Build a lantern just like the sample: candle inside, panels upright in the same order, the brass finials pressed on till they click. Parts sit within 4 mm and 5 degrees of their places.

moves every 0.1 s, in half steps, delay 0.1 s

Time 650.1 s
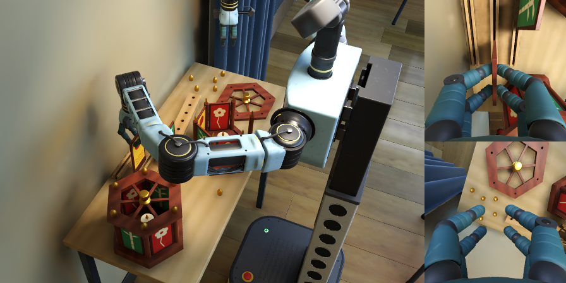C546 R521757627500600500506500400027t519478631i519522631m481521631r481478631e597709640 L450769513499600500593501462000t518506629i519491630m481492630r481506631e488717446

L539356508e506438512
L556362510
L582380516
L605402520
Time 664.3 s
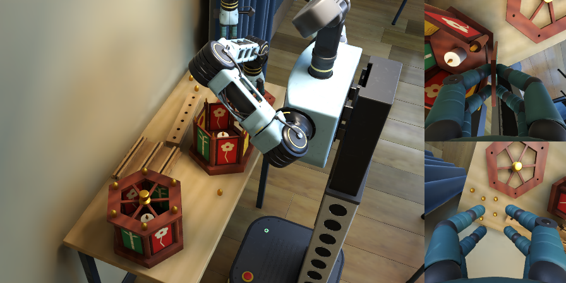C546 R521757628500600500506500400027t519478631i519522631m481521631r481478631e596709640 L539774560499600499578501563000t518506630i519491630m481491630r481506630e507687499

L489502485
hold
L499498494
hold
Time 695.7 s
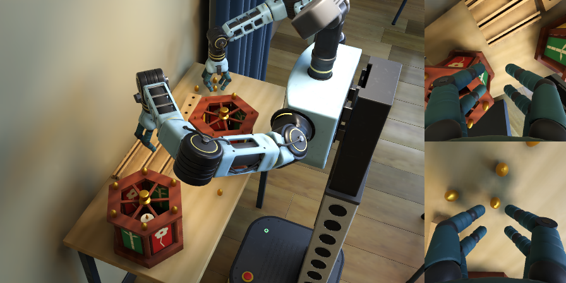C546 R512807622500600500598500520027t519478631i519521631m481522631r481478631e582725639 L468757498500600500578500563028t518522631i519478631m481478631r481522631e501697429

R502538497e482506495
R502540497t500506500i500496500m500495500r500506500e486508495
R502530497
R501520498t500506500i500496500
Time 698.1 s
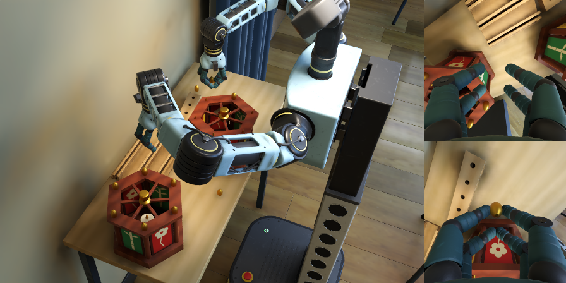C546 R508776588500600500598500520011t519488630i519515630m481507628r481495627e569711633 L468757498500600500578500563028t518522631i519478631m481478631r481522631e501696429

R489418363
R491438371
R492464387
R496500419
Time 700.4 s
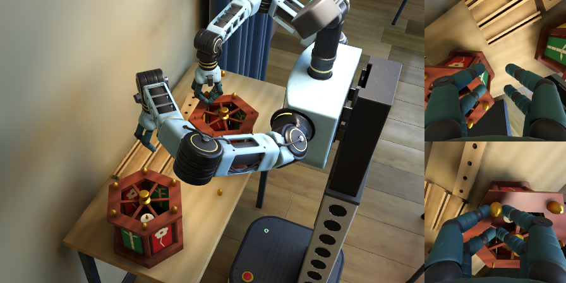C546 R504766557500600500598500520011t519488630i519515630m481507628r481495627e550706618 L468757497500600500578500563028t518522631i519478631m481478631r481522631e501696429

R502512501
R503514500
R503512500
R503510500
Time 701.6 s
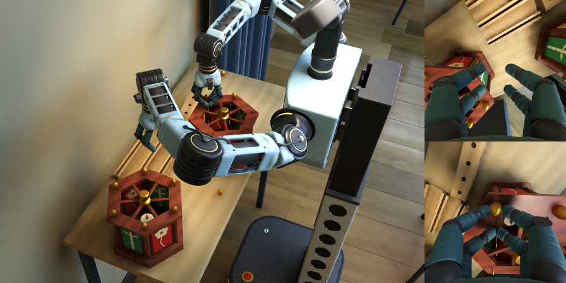C546 R504770557500600500598500520012t519487631i519515630m481507628r481495628e550707618 L468757497500600500578500563028t518522631i519478631m481478631r481522631e501696429

Rt500497500i500504500m500503500r500497500
Rt500496500i500504500m500504500r500496500
hold
Rt500497500i500501500m500505501r500494501
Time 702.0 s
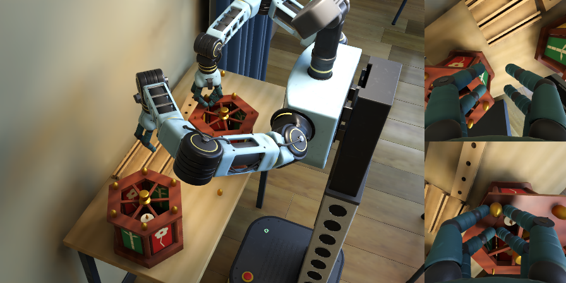C546 R504770557500600500598500520018t519484631i519518631m481509628r481492628e550707618 L468757497500600500578500563028t518522631i519478631m481478631r481522631e501696429

Rm500506502r500493502
R503498500m500507502r500492502
R503492500t500499500m500506502r500494502
R503482500r500496501
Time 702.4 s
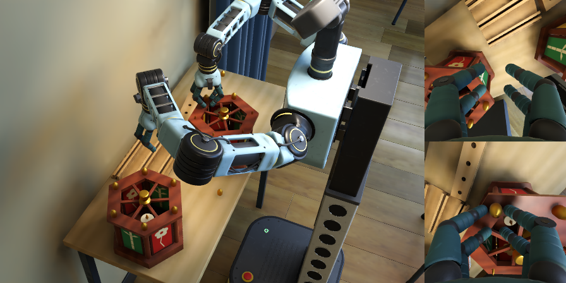C546 R504770557500600500598500520022t519481631i519519631m481515629r481485629e550707618 L468757497500600500578500563028t518522631i519478631m481478631r481522631e501696429

R503470502r500497501
R503460502
R503464502
R504474501t500505500i500496500m500496500r500504500
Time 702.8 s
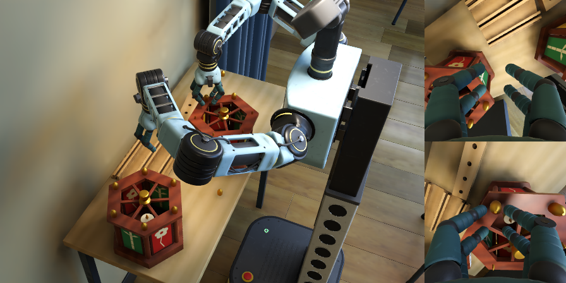C546 R504766557500600500598500520022t519481631i519519631m481519631r481481630e551706618 L468757497500600500578500563028t518522631i519478631m481478631r481522631e501696429

R504484501
Rr500504500
Rt500505500i500496500m500496500r500504500
R502500501t500505500r500504500
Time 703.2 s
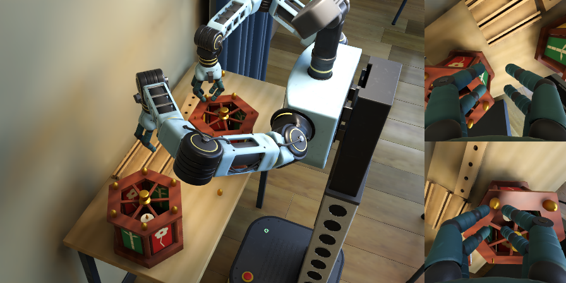C546 R504763557500600500598500520015t519485631i519516631m481515631r481485631e551705618 L468757497500600500578500563028t518522631i519478631m481478631r481522631e501696429

R502504501t500505500i500496500m500496500
R502508501t500505500i500496500m500496500r500504500
R503510500t500505500r500504500
R503512500t500505500i500496500m500496500
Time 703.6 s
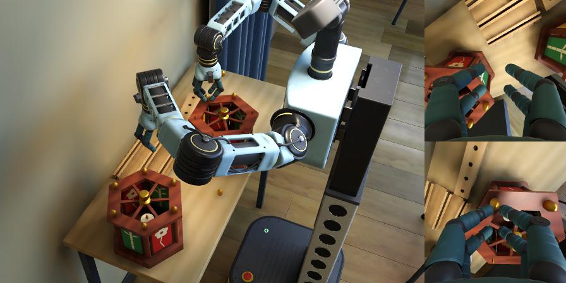C546 R504763558500600500598500520005t519491631i519512631m481511631r481488631e551705618 L468757497500600500578500563028t518522631i519478631m481478631r481522631e501696429

R504516501i500496500m500496500r500504500
R504520501t500501500r500504500
R503522502t500499500i500501500m500496500
R502526501t500505498i500492497m500493497r500507497
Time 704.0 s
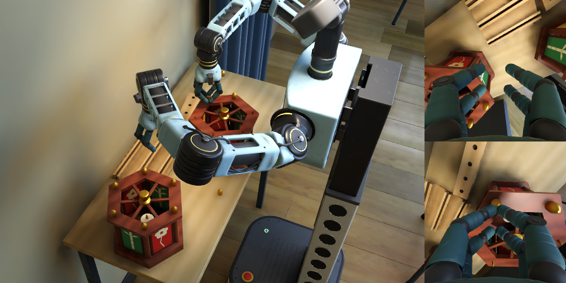C546 R504765557500600500598500520000t519495631i519509631m481508631r481492631e551706618 L468757497500600500578500563028t518522631i519478631m481478631r481522631e501696429

R502524501
hold
hold
hold
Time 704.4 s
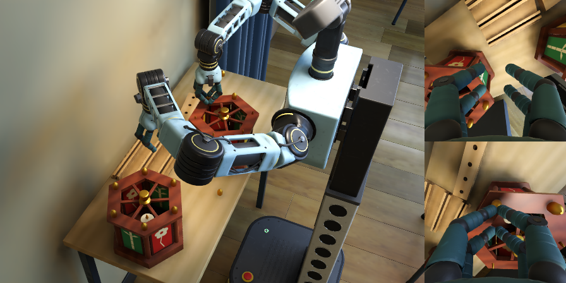C546 R504766557499600501598500520000t519495630i519510630m481506630r481494630e550706618 L468757497500600500578500563028t518522631i519478631m481478631r481522631e501696429

R502486504498500499500t500503499i500496499m500497499r500503499e504488501
R504456508500500500500t500500501i500499500m500500501r500500501
R505446528t500498500i500502500m500502500r500498500
R508450555499502502500t500495500i500505500m500504500r500496500
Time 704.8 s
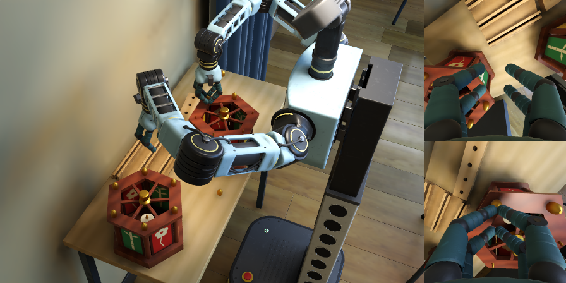C546 R504765558500600501598500520000t519495631i519510631m481507631r481493631e551705618 L468757497500600500578500563028t518522631i519478631m481478631r481522631e501696429

R513480590499504502500t500484500i500514500m500514500r500486500
R513514617500506500500i500511500
R512542636500508500500t500489500m500511500r500489500
R513560641500510497500t500495500i500503500
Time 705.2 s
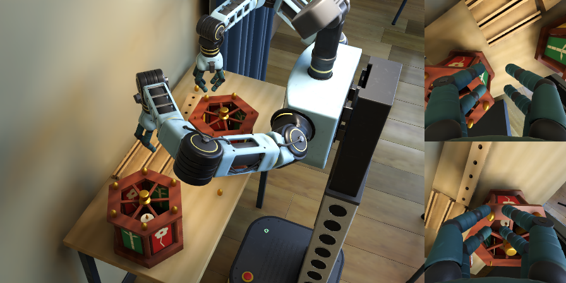C546 R505760568499600501598501519020t519483631i519519631m481516631r481484631e558704624 L468757497500600500578500563028t518522631i519478631m481478631r481522631e501696429

R513568641500510500500
R514572637500510500500
R515576635500510500500
R515580635501512498500e561536531
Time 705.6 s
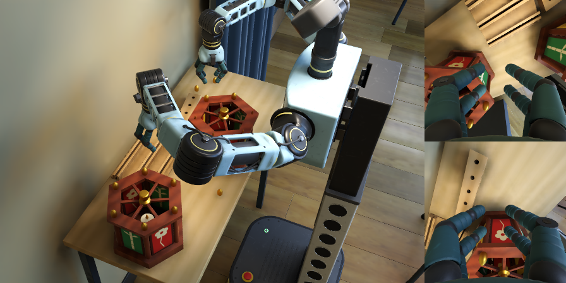C546 R507770589499600500599501514027t519478631i519522631m481522631r481478631e570710634 L468757498500600500578500563028t518522631i519478631m481478631r481522631e501696429

R513582634503512500500e556532525
R513584631503510500500e548530519
R512586628502508501500e537528514
R512590626502508501500e529532511
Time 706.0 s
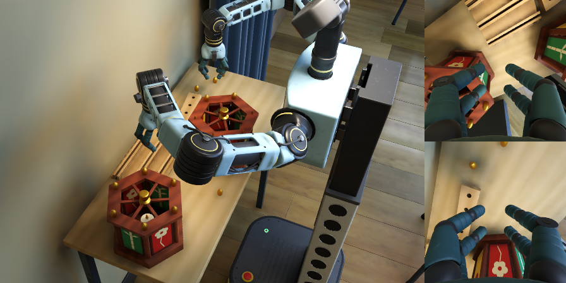C546 R509782610500600500600500508027t519478631i519522631m481522631r481478631e579716638 L468757498500600500578500563028t518522631i519478631m481478631r481522631e501696429

R512596618
R510600607502506501500
R508594579
R506580553
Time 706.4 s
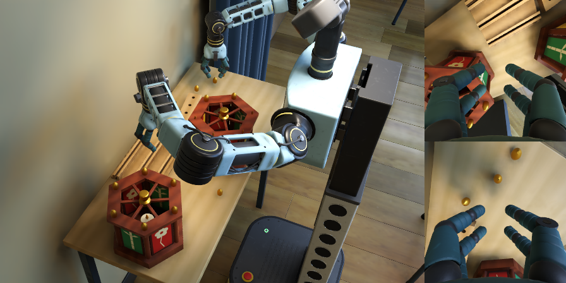C546 R510796628500600499600500505027t519478631i519522631m481522631r481478631e583721640 L468757498500600500578500563028t518522631i519478631m481478631r481522631e501696429

R503554527
R502528511
hold
hold
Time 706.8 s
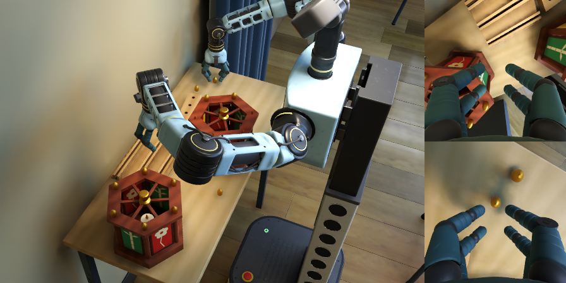C546 R511806635500600500600500503027t519478631i519522631m481522631r481478631e583725639 L468757498500600500578500563028t518522631i519478631m481478631r481522631e501696429

hold
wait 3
R501498496
hold
hold
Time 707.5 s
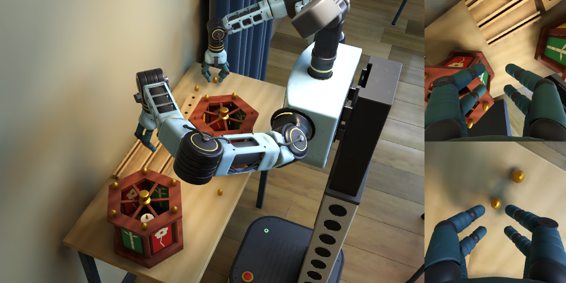C546 R511807635500600500600500503027t519478631i519522631m481522631r481478631e583725639 L468757498500600500578500563028t518522631i519478631m481478631r481522631e501696429

hold
hold
R501514498
R501528498
R504538498
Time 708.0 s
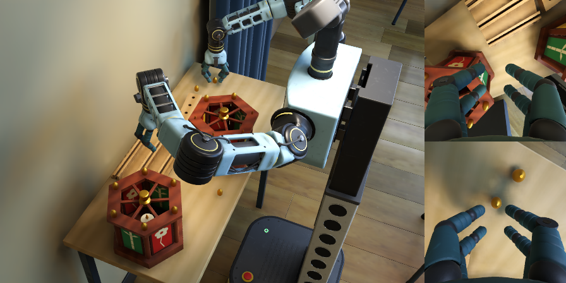C546 R511808635500600500600500503027t519478631i519522631m481522631r481478631e583725639 L468757498500600500578500563028t518522631i519478631m481478631r481522631e501696429

R504538498t500505500i500495500m500495500r500505500
R504530498i500491500
R503520500t500505500i500496500
Rt500505500i500496500m500496500r500505500
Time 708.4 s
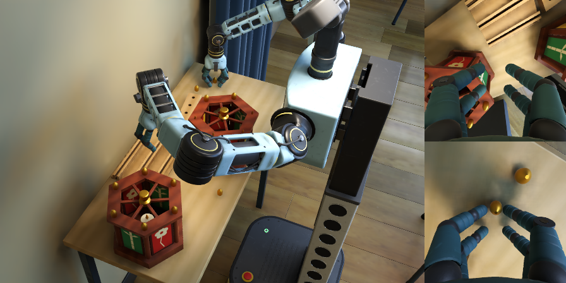C546 R511813634500600500600500503018t519482631i519517631m481518631r481482631e581727639 L468757498500600500578500563028t518522631i519478631m481478631r481522631e501696429

Rt500505500i500497500m500496500r500505500
Rt500502499i500497499m500497499r500503499
Rt500504498i500491497m500492497r500507497
Rt500508496i500485493m500487494r500512494
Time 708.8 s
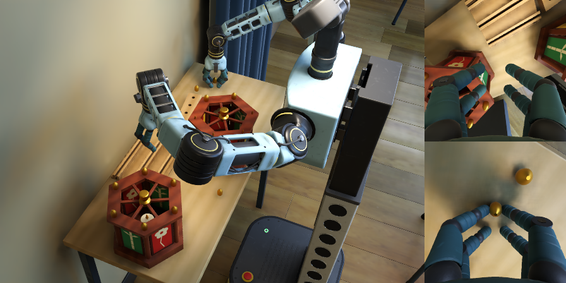C546 R511814635500600500600500503015t519485631i519516631m481514630r481486631e581727639 L468757498500600500578500563028t518522631i519478631m481478631r481522631e501696429

R501500498t500509496i500484493r500512494
R501496498t500510496i500484494m500490496r500510496
R502476497m500494498r500506498
R503450492500502500500
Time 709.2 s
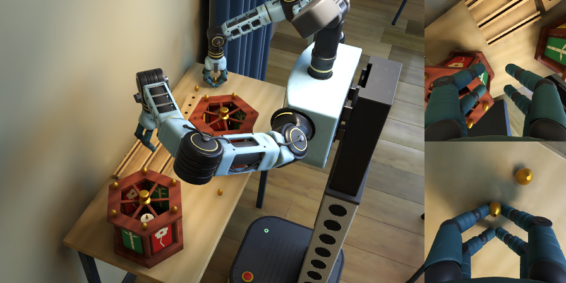C546 R511814635500600500600500503012t519486630i519514630m481506627r481494627e581727639 L468757498500600500578500563028t518522631i519478631m481478631r481522631e501696429

R508418479500504500500
R513392460500508500500
R520382436500514500500e528458505
R526380418500520500500
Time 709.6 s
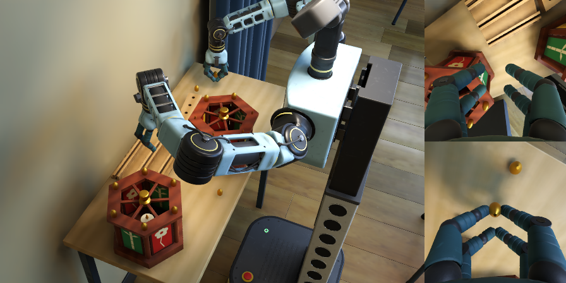C546 R512802631499600500600501501012t519486630i519514630m481506628r481494627e584724640 L468757498500600500578500563028t518522631i519478631m481478631r481522631e501696429

R531386400498526499500
R536394390500532497500
R538402383500538497500
R540408377500544497500
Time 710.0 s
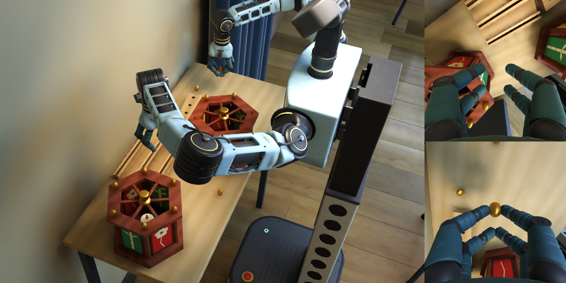C546 R516785617499600500599501487012t519486630i519514630m481506628r481494627e588718640 L468757498500600500578500563028t518522631i519478631m481478631r481522631e501696429

R541414372498548499500
R543420369498552499500e469462488
R544424367498554499500
R544426365498556499500
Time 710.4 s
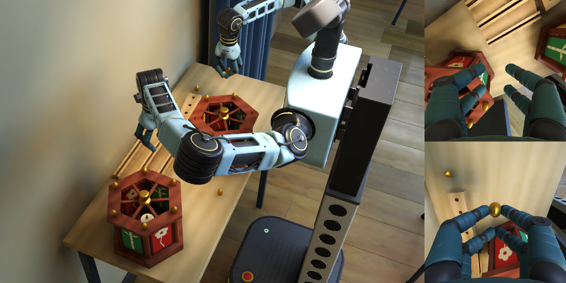C546 R521772598499600500593501463012t519486630i519514630m481506628r481494627e587714640 L468757498500600500578500563028t518522631i519478631m481478631r481522631e501696429

R545430363498556499500
R545434363498556499500
R546440361498554499500
R546446359498552499500e420434444
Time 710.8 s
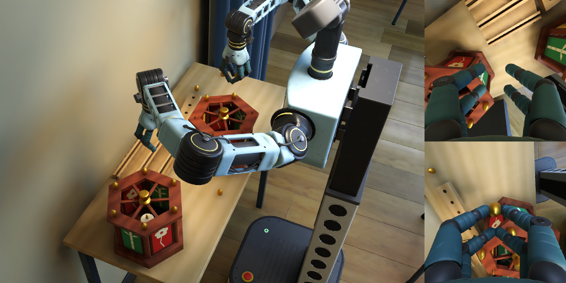C546 R527762577499600501579501438012t519486630i519514631m481506628r481494627e579707636 L468757498500600500578500563028t518522631i519478631m481478631r481522631e501696429

R548458355497550498500
R548472355497546498500
R544504372497536498500
R538534394498528499500
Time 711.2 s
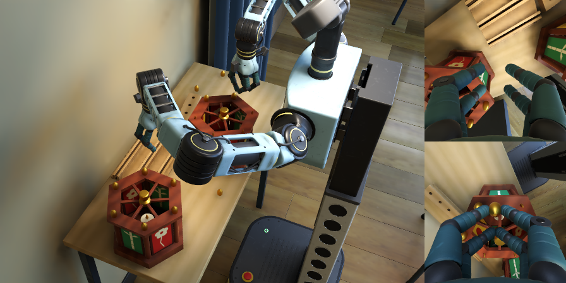C546 R534755556499600501560501420012t519486630i519514631m481506628r481494627e566697627 L468757498500600500578500563028t518522631i519478631m481478631r481522631e501696429

R525558430
R516564460
R510548482
R506528495
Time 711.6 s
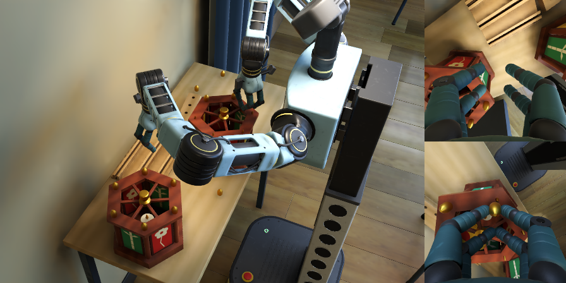C546 R537763545500600501553501415012t519486630i519514631m481506628r481494628e556694618 L468757497500600500578500563028t518522631i519478631m481478631r481522631e501696429

hold
hold
hold
hold
hold
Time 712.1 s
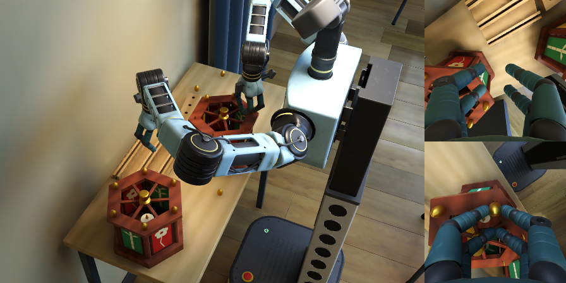C546 R537766544500600500553500415012t519486630i519514631m481506628r481494628e554696617 L468757497500600500578500563028t518522631i519478631m481478631r481522631e501696429

hold
R503500502
hold
Rt500509497i500484493
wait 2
R504502501
R504504501
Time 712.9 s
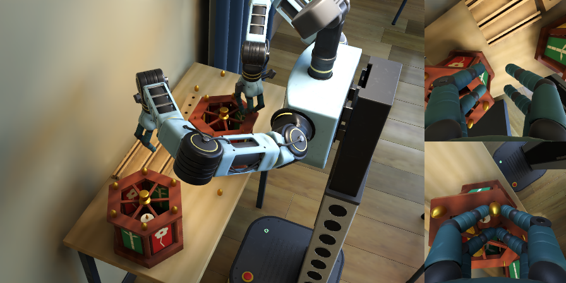C546 R538766545500600500553500415012t519485630i519514630m481506628r481494628e554696617 L468757497500600500578500563028t518522631i519478631m481478631r481522631e501696429

R504508501
R502510501
R502512501
R502512501
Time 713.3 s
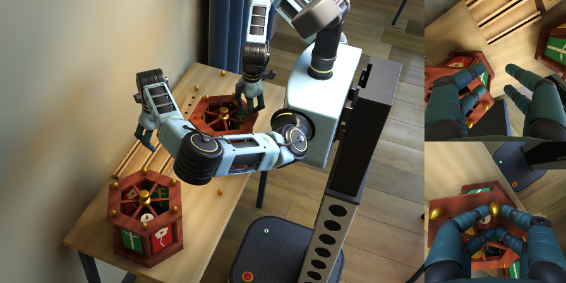C546 R538767545500600500553500415012t519485630i519514630m481506628r481494628e554696617 L468757497500600500578500563028t518522631i519478631m481478631r481522631e501696429

R503514500
R503514500
R503512500
hold
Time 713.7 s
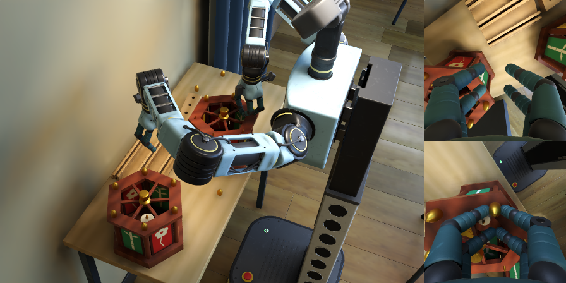C546 R538769545500600500553500415012t519485630i519514630m481506628r481494628e554697617 L468757497500600500578500563028t518522631i519478631m481478631r481522631e501696429

hold
hold
Rt500507498i500488495m500496498r500505498
Rt500502499i500496498m500499499r500502499
Rt500499500i500501500m500501500r500499500
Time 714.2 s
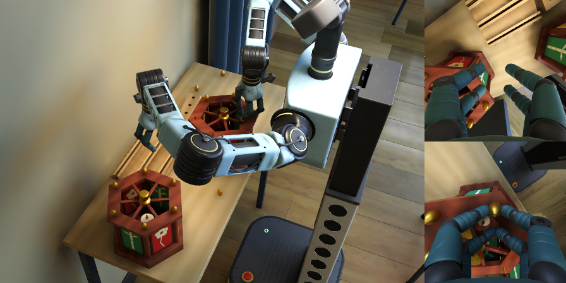C546 R538770545500600500553500415012t519485630i519514630m481506628r481494628e553697617 L468757497500600500578500563028t518522631i519478631m481478631r481522631e501696429

Rt500497500i500503500m500503500r500497500
Rt500497500i500503500m500503500r500496500
hold
Rt500499500m500505501r500495501
Ri500502500m500507502r500494502
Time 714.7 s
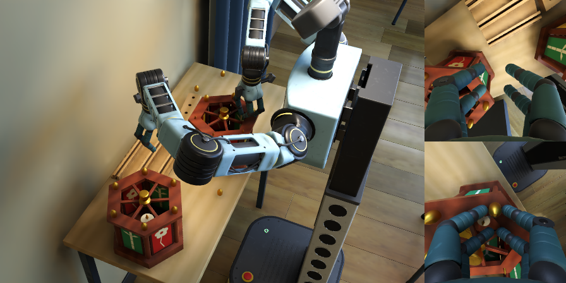C546 R538770545500600500553500415019t519482630i519517630m481510628r481490628e553697617 L468757497500600500578500563028t518522631i519478631m481478631r481522631e501696429

R503498502m500507503r500493503
R502492501t500499500m500506502r500494502
R502482501i500501501m500504502r500495502
R503470500t500499501m500503501
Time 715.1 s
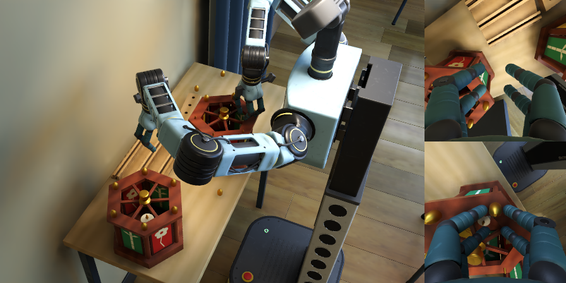C546 R538769545500600500553500415021t519481630i519519630m481517630r481483630e553697617 L468757497500600500578500563028t518522631i519478631m481478631r481522631e501696429

R503462500
R503466500
R502474501m500501500
hold
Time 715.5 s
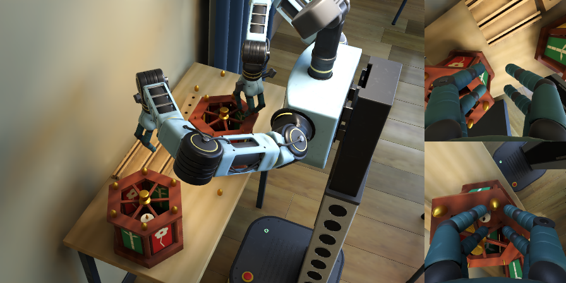C546 R538764545500600500553500415023t519480631i519520631m481519631r481481631e555695618 L468757497500600500578500563028t518522631i519478631m481478631r481522631e501696429

hold
hold
Rt500506500i500494500m500495500r500505500
hold
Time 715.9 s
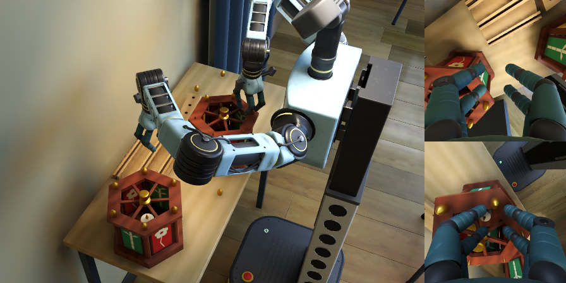C546 R538763545500600500553500415023t519481631i519519631m481519631r481481631e555695618 L468757497500600500578500563028t518522631i519478631m481478631r481522631e501696429

R503498500t500506500i500494500m500495500r500505500
Rt500506500i500494500m500495500r500505500
Rt500506500i500494500m500495500r500505500
Rt500506500i500494500m500495500r500505500
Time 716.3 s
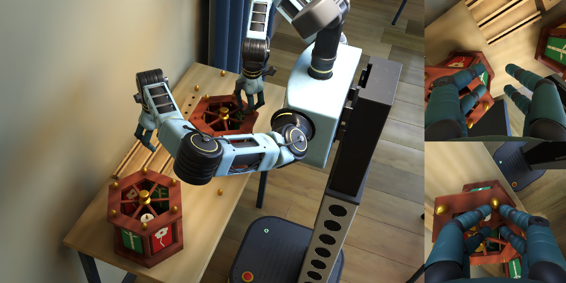C546 R538763545500600500553500415008t519488632i519512631m481513631r481487631e555695618 L468757497500600500578500563028t518522631i519478631m481478631r481522631e501696429

Rt500506500i500494500m500495500r500505500
Ri500494500m500495500r500505500
Rm500495500r500505500
Rt500505498i500493497m500495498r500505498
